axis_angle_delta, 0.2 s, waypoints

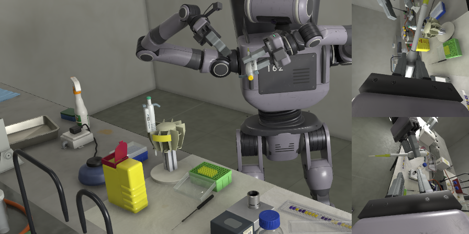R 401 -251 428, 74 49 -46, 66 -39 64, 36. L 498 -180 400, 7 -94 -35, -4 34 -94, 23. Camera 2086 -325 912, -92 -6 -39, -2 99 -10

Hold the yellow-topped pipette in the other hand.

right position: 0.4 -0.4 -0.2; rotation: 0.44 -0.10 -0.89 10.1
left position: 2.8 -0.5 0.4; rotation: 0.07 -0.13 0.99 10.1; gripper: 0.0
